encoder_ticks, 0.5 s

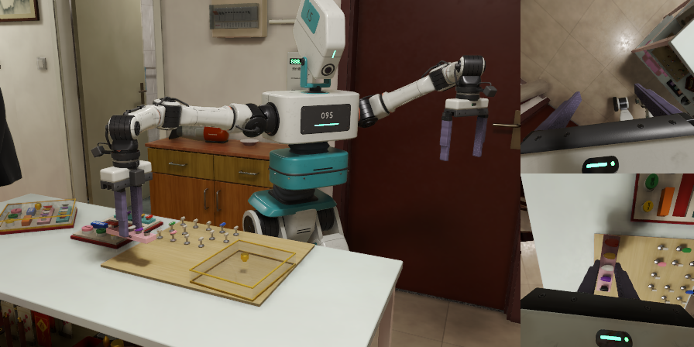R joints -27 99 22 55 100 -90 116, 342 -717 101, 1 0 -100, -55 84 -1, 35. L joints 124 34 -111 75 -63 97 -143, 521 235 242, 0 0 -100, 0 -100 0, 128. Torso joints 289. Base. Camera 1497 -923 538, -87 43 -25, 44 90 0
1742,3177,2294,2677,3186,1028,3368,35,3461,2439,785,2905,1330,3149,425,128,289,0,0,2048

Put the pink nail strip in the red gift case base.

1823,2920,2638,2855,2799,746,3336,30,3461,2439,785,2906,1329,3148,426,128,289,0,0,2048
